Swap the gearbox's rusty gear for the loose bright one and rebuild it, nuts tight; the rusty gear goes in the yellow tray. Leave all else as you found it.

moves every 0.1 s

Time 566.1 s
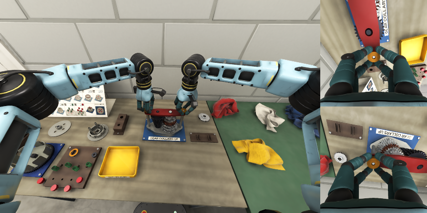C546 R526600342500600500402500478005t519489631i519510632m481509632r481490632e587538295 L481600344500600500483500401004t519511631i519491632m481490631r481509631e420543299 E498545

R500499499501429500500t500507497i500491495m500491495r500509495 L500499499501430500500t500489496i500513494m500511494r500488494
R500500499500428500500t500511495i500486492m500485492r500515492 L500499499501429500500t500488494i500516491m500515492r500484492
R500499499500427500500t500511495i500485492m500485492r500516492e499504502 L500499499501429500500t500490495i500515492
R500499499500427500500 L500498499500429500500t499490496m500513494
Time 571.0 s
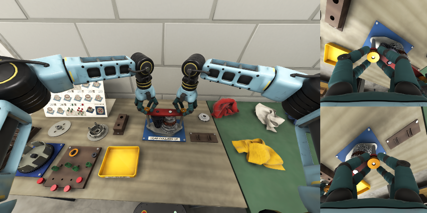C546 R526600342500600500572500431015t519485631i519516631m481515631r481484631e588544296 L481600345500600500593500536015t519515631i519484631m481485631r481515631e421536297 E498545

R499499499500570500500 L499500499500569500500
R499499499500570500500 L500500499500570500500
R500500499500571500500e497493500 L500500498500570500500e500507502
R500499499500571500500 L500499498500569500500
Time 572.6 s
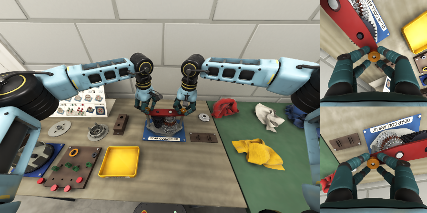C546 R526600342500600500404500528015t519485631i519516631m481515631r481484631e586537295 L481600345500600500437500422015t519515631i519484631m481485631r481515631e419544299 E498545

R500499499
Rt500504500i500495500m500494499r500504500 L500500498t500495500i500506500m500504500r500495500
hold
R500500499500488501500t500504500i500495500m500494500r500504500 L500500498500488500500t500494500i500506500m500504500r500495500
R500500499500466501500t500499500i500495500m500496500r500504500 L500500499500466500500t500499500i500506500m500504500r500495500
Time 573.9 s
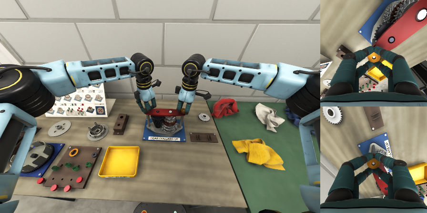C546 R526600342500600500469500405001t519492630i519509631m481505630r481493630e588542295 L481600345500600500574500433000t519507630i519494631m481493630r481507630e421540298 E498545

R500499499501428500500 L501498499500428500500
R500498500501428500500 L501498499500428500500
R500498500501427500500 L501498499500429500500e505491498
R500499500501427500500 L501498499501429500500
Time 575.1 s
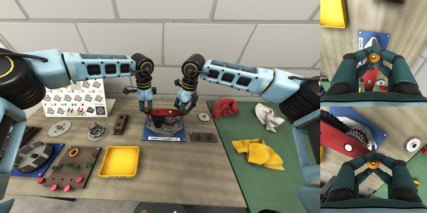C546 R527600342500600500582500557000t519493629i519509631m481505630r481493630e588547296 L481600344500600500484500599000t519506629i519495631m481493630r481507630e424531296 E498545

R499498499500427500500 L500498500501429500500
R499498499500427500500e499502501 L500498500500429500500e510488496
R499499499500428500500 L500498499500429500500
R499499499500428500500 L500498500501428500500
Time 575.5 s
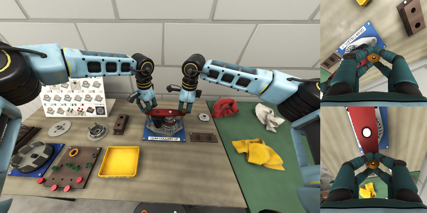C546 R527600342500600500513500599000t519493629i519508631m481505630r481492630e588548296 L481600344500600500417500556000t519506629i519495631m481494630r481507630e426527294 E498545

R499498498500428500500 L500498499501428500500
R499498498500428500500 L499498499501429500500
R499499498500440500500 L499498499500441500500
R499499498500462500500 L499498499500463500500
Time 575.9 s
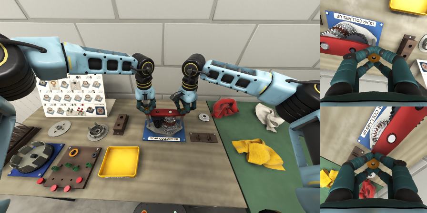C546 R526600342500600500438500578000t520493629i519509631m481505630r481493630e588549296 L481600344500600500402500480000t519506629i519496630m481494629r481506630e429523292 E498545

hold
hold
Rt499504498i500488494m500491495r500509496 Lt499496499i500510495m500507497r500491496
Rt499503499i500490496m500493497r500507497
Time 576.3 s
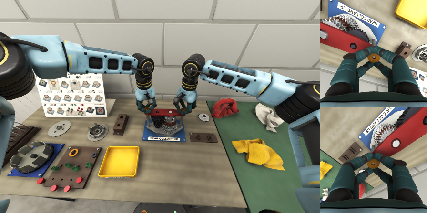C546 R526600342500600500427500568000t519493629i519509631m481505630r481492630e588550297 L481600344500600500406499466000t519506629i519495630m481494629r481507630e429522292 E498545

R500498498500501500500t499503498i500490495m500493496r500508496 L499497499501501500500
R500494498500507500500t499501499i500493497m500496498r500504498 L499494499501507500500t499499499i500505497m500504498r500494497
R500491498500517500500t499496501i500501499m500504500r500498500e498493500 L499491499500516500500t499505500i500496499m500496500r500502499
R500490498500535500500t499494501i500506500m500509501r500493501 L499490499500534500500t499508501i500491500m500492501r500507500
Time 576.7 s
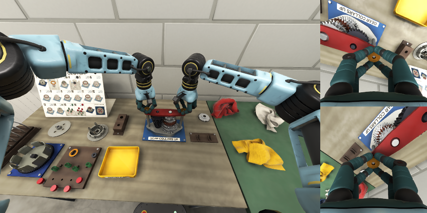C546 R526599342500600500432500573003t519490630i519510631m481507630r481492630e588549296 L481599344499600500404499472000t519507630i519493631m481493630r481509631e429522292 E498545

R499491498500552500500t499494501i500506500m500509501r500493501 L499491499500551500500t499509501i500491500m500491501r500507500
R499496498500563500500i500506501m500508501r500494501 L499495499500564500500t499507501i500493500m500492501r500507500
R499500500500568500500i500503501m500504501r500497501 L500500499499568500500t500503501i500497501m500497501r500503501
R500502500500570500500i500501500m500501500 L500501500499569500500t500500501i500499500e494512505
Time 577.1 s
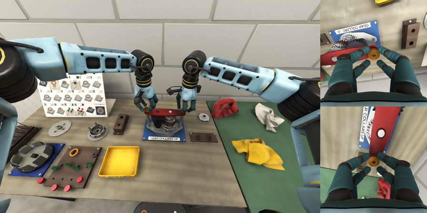C546 R526597342500600500490500599015t518484631i519516631m481516631r481485631e588547297 L481597345500600500406500535016t518516631i519484631m481484631r481516631e426525294 E498545

R500502499500571500500 L500502499500569500500t500499500
R500502498500571500500e498495500 L499502498500570500500
R499501498500570500500 L499502498500570500500
R499502499500570500500 L499502498500570500500
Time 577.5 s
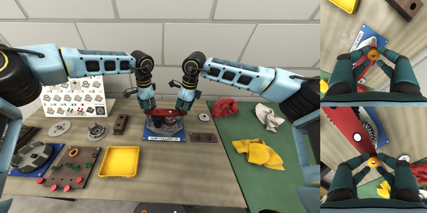C546 R526598342500600500565500576015t518484631i519515631m481515631r481484631e588546296 L481598344500600500460500592015t518515631i519484631m481485631r481516632e424529295 E498545

R499502499500570500500 L500502499500569500500
R500502499500571500500 L500503499500569500500
R500502498500571500500e499495500 L500502499500569500500e497510503
R500502498500571500500 L500502498500570500500
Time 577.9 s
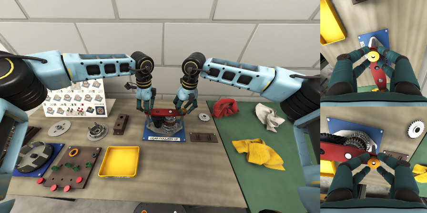C546 R526599342500600500600500505015t518484631i519515631m481515631r481484631e588545296 L481599344500600500538500592015t518515631i519484631m481485631r481516632e422533296 E498545

R500502498500570500500 L500502498500570500500
R500501499500570500500 L499502498500570500500
R499500500500571500500 L499501499500570500500
R499499499500571500500e497493500 L499500499500570500500
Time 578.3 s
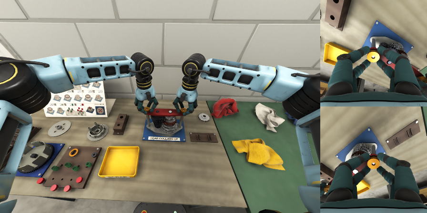C546 R527600342500600500572500431015t518484631i519515631m481515631r481484631e588544296 L482599344500600500593500536015t518515631i519484631m481485631r481516632e421537297 E498545

R499499499500571500500 L499499499500569500500
R500499498500570500500 L500499499500569500500
R500500499500570500500 L500499499500569500500e500507502
R500499499500570500500 L500500499500570500500
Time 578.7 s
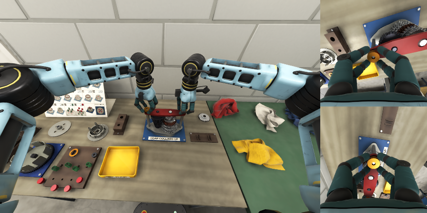C546 R526600342500600500499500400015t518484631i519515631m481515631r481484631e588542295 L481600344500600500591500459015t518515631i519484631m481485631r481516632e420540298 E498545

R500499499500571500500 L500499499500570500500
R500499499499571500500e496491499 L499500499500570500500
R500499499500571500500 L499500498499569500500
R500499499500571500500 L499500498500569500500
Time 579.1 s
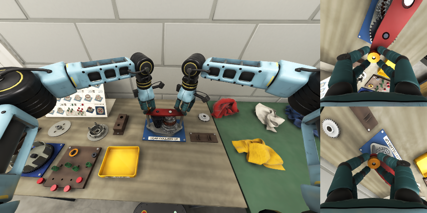C546 R527600342500600500427500432015t518484631i519515631m481515631r481484631e587539295 L481599344500600500533500406015t518515631i519484631m481485631r481516632e420542298 E498545

R500499498500570500500 L500499499500570500500e500505501
R499500499500570500500 L500499499500570500500
R499500499500567500500 L500499499500566501500
R499499499500548500500 L499500499500547501500
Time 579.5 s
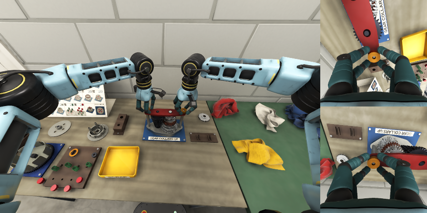C546 R526600342500600500400500505015t518484631i519515631m481515631r481484631e586536294 L481599345500600500456500410015t518515631i519484631m481485631r481516632e420544299 E498545

R500499498500526500500 L499500499500526500500
hold
L500499498
hold
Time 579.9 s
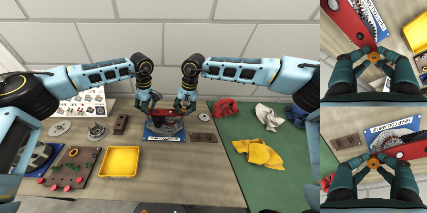C546 R527600342500600500404500528015t518484631i519515631m481515631r481484631e586536294 L481599344500600500437500423015t518515631i519484631m481485631r481516632e419544299 E498545

hold
R500500499t500505500i500495500m500495500r500506500 L500500499t500495500i500505500m500506500r500494500
R500500499500496501500 L500500499500496500500
R500500499500477501500t500505500m500495500r500506499 L500500499500477500500t500495500m500506500r500494500
R499500499500455500500t500505500i500495500m500495500r500506499 L500500499500455500500t500494500i500505500r500499499
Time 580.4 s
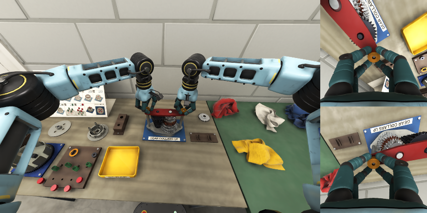C546 R527600342500600500402500521007t518488631i519512631m481511631r481489632e587536294 L482600344500600500442500418007t518511631i519489631m481489632r481512632e420544299 E498545

R499500499500438500500t500505500i500495500m500495500r500501500 L500500499500438500500t500494500i500505500m500501499e503493499
R500500499500431500500t500506500i500500499m500495500 L500499499500431500500t500498499i500505500
R500500499500429500500t500503499i500498499m500498499r500503499 L500499499500429500500t500497498i500502499m500504498r500497499
R500500499501428500500t500505497i500491496m500493496r500510496 L500499499501429500500t500493497i500507496m500511496r500490497
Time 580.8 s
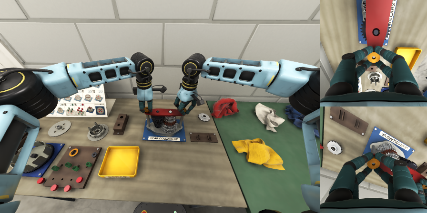C546 R527600342499600500413499450003t519492632i519511631m481508631r481489632e587539295 L481600345500600500512500401001t519509631i519492631m481489631r481511631e420542299 E498545

R500500499501428500500t499508496i500484494m500488494r500516493e500506502 L500499499501429500500t500489495i500513493m500517493r500485494
R500499499501428500500t499510495i500481492m500484492r500517492 L500499499501429500500t500489495i500515493m500518492r500484493
R500499499501428500500i500484492 L500498499500429500500i500514493r500484493
R500499499501428500500 L500498499500429500500
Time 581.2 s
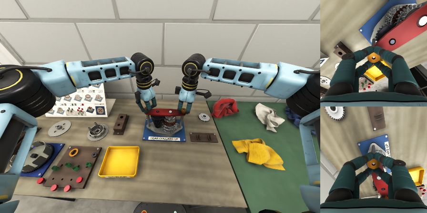C546 R527600342500600500478500402000t520494630i519507631m481506630r481493630e588541295 L481600345500600500581500441000t519506630i519494630m481492631r481508630e421540298 E498545

R500499499500428500500 L500498499501429500500e503491498
R500498499500427500500 L500498499501428500500r500486493
R500499500501427500500e498503502 L500498499501428500500
R500499500501428500500 L501498499501429500500
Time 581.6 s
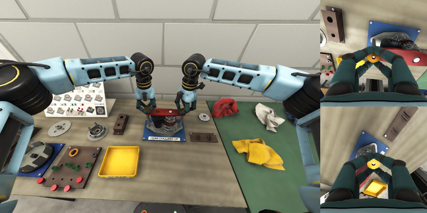C546 R527600342500600500558500419000t520494630i519507630m481506630r481493630e588543296 L481600344500600500598500519000t519506630i519493630m481492631r481508630e421537298 E498545

R500498500501428500500 L501498499501429500500
R500498500500428500500 L501499499500429500500e506490498
R500499500500428500500 L501498499500428500500
R500499500501428500500 L501498499500428500500
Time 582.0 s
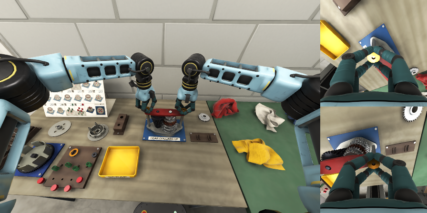C546 R527600342500600500599500487000t520494630i519507630m481506630r481494630e588545296 L481600345500600500553500585000t519506630i519493630m481492631r481507630e423534297 E498545

R499499500501428501500 L501498499501429500500
R499498499500428500500 L501498499501429500500
R499498500500427500500e499503501 L501498499500429500500
R499499499500427500500 L501498499500429500500
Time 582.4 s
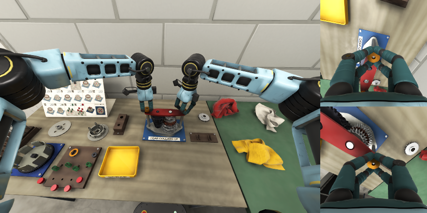C546 R527600342500600500576500565000t520494630i519507630m481506630r481494630e588547296 L481600344500600500474500597000t520506630i519493630m481492631r481507630e424531296 E498545

R499498499500427501500 L500498499500429500500e510487496
R499498499500428501500 L500498499501429500500
R499498499500428500500 L500498499501428500500
R499499499501428500500 L500498500500428500500
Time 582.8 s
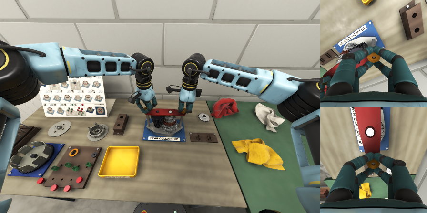C546 R527600342500600500503500600000t520494630i519507630m481506630r481493630e588548296 L481600344500600500412500547000t520506630i519494630m481493631r481507630e426526294 E498545

R499498499501428500500e500501500 L500498499500428500500
R499497499500431500500 L500497499500432500500
R499492499500451500500 L500492499501452500500
R500487499500473500500 L500486499501474500500
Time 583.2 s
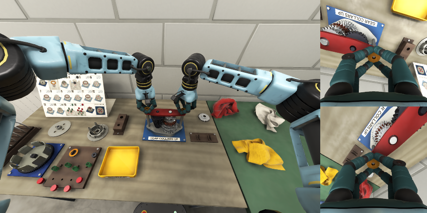C546 R526599342500600500433500574000t520494630i519507630m481506630r481493631e588548296 L482599344499600500404499473000t520506630i519494630m481493631r481508630e429523292 E498545

R500486498 L500486499
R500487498 Lt499491496
hold
Rt499505498i500490496m500489495r500512494 Lt499494497i500510495m500512494r500488494
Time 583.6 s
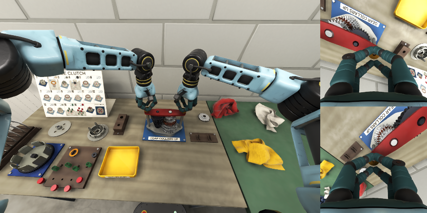C546 R527596342500600500427500568000t519496629i519505629m481505630r481494630e588547297 L482596344500600501406500465000t519504630i519495629m481495630r481506630e429521292 E498545

Rt500506497i500488494m500487493r500514493 L499501500499500500500t499492496i500512494m500513493r500487493
Rt500507497i500487494 L499500500
Ri500486493 Lt500492496
hold
